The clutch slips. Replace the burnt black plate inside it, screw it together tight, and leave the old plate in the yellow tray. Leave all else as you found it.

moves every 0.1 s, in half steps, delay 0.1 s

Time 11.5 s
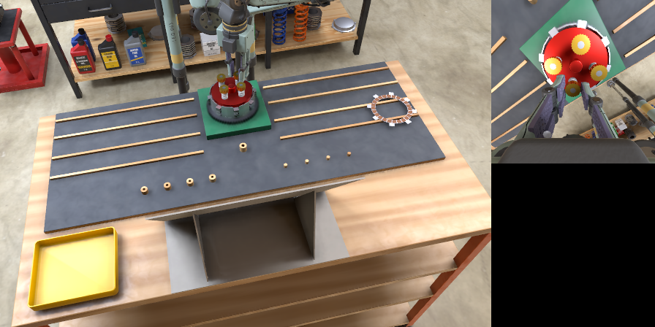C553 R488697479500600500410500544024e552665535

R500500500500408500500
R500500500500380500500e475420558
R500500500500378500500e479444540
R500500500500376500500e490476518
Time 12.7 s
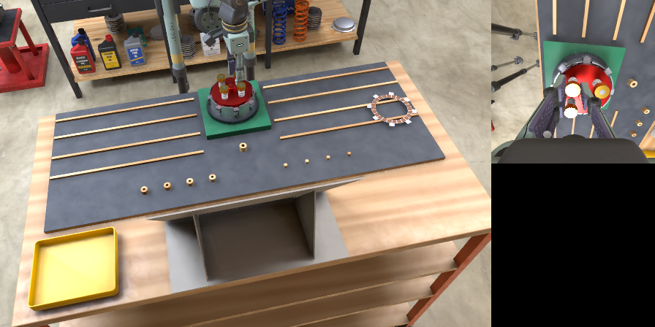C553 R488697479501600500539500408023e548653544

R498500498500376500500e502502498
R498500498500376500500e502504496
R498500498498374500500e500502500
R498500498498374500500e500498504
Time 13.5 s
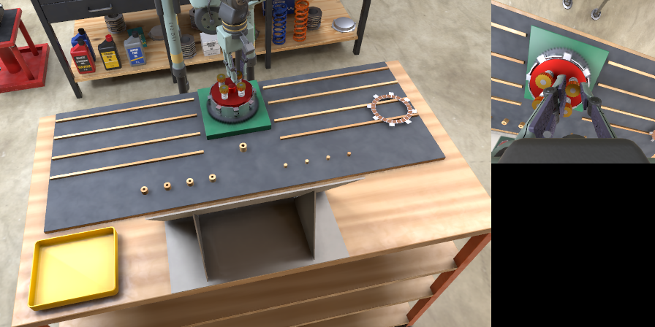C553 R488697479500600500581500558023e548652544

R500500498500378500500e498498500
R500500498500376500500e502504498
R500500498500382500510e500500500
R500500498500420500507e498496502
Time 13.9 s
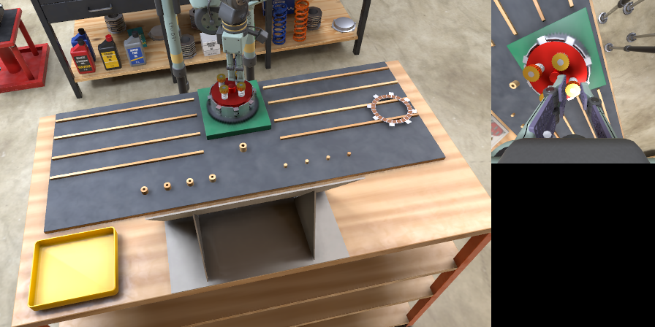C553 R487696479500600500497500600023e548653544

R500500498500462500500
R500500500500488500500
hold
hold
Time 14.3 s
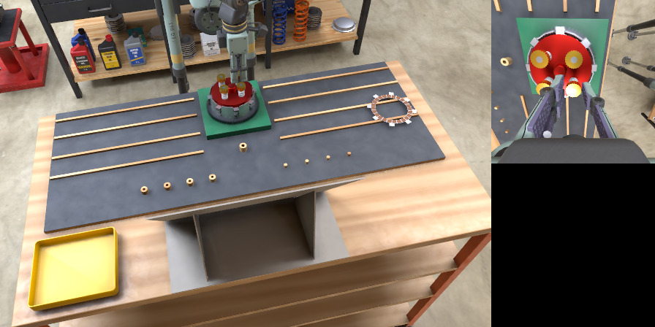C553 R487696479500600500479500598030e548651544

hold
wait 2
R500500500500550500500
R500500500500600500500e525566452
R500502500500624500500e521560456
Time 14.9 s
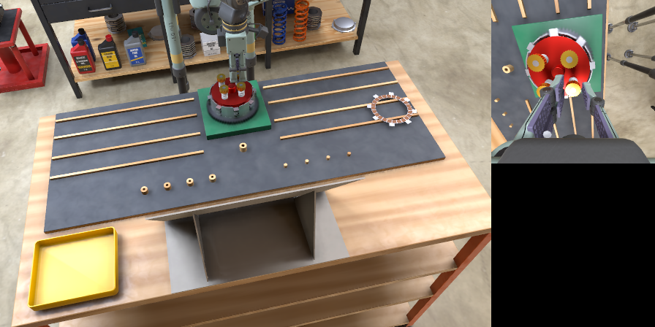C553 R487696479500600500513500599030e550658540

R500502500500624500500e508528478
R500500500500622500500e500498500
R500500500500622500500e498492504
R500500500500622500500e498496500
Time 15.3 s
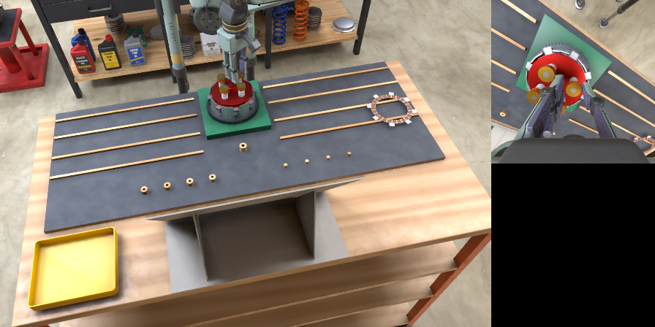C553 R488697479500600500585500552030e551661538

R500500500500624500500e500502498
R500500500498624500500e500506496
R500498500498622500500e502506498
R500500500500626500500e500502498
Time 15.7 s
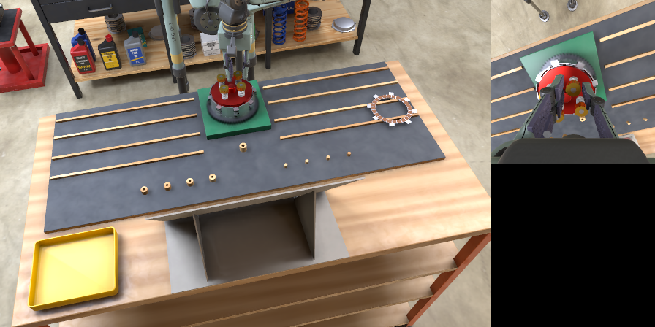C553 R487696479500600500594500466030e551662538

R500500500500624500500e500500500
R500500500500624500500e498494504
R500500500500622500500e498492504
R500500500500626500500e498496502
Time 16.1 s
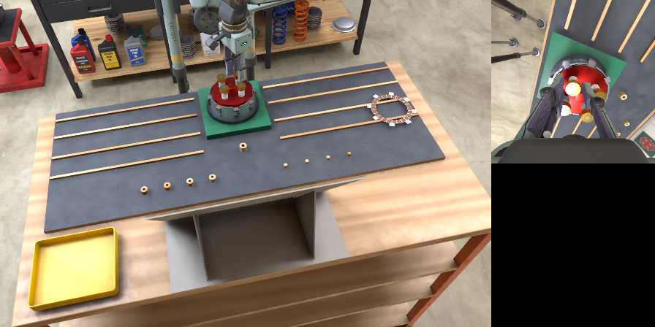C553 R488696479500600500532500405030e551661538

R500500500500622500500e500500500
R500500500500622500500e500502498
R500500500500624500500e502506496
R500500500500626500500e502508494
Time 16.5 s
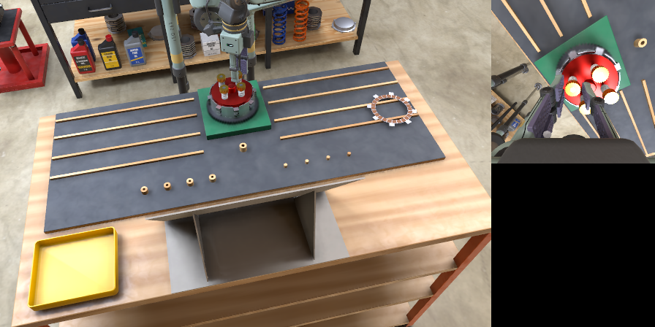C553 R487696479500600500447500415030e551661538

R500500500500624500500e498496502
R500500500500624500500e498492504
R500500500500624500500e500498502
R500500500500626500500e500502498
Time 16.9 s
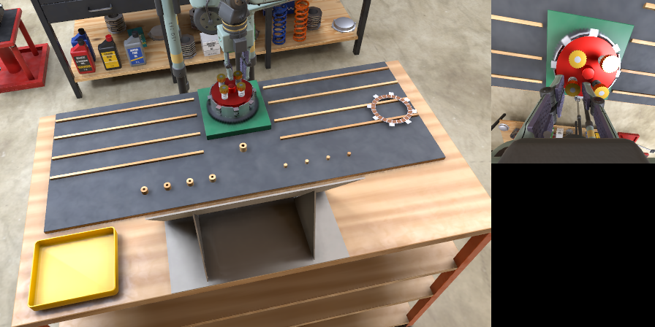C553 R487696479500600500402500478030e551661538

R500500500500614500482e504522482
R500500500500578500500
R500502498500530500500
R500500500500464500500e494474520
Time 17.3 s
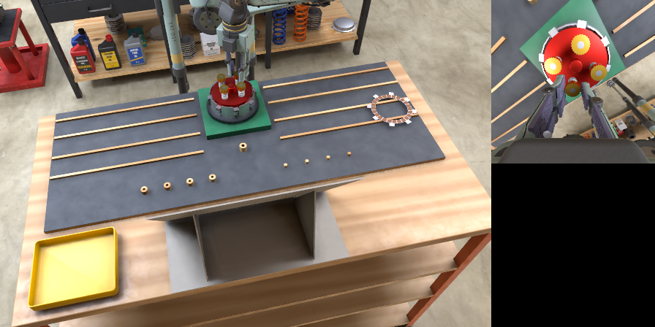C553 R488697479500600500410500544024e552666534

R500500500500408500500
R500500500500380498500e475420558
R500500500500376500500e479444540
R500500500500374500500e490474518
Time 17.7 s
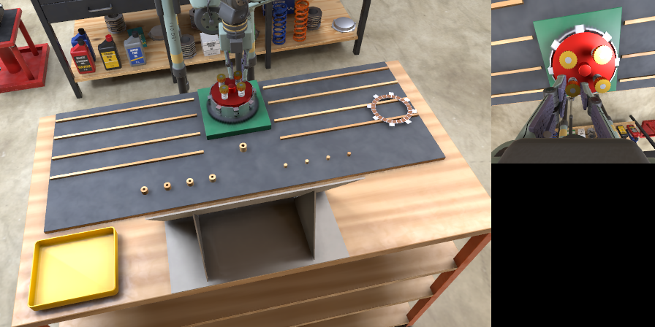C553 R488697479500600500404500471023e548653544

R500500500500376500500e496492504
R498500500500378500500e500502496
R498500500500376500500e502504496
R498500500500378500500e500500498
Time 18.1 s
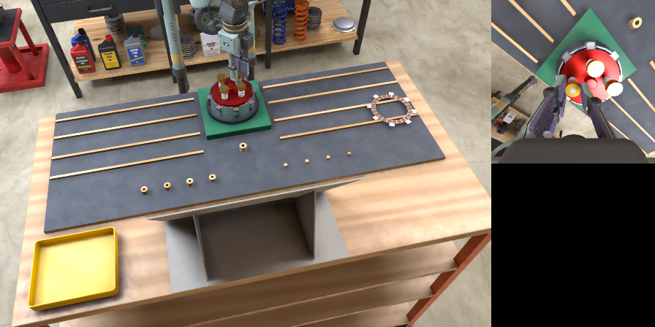C553 R488696479500600500462500407023e548653544

R498500500500376500500e498494504
R498500500500376502500e500502498
R498500500500374502500e502504498
R498500500500376502500e500500500
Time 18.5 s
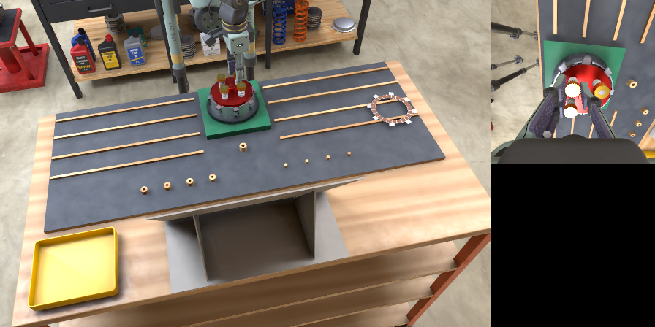C553 R488696479500600500548500412023e548652544

R498500498500376500500e502504496
R498500498500378500500e502504496
R498500498498376500500e500502500
R498500498498376500500e500498502
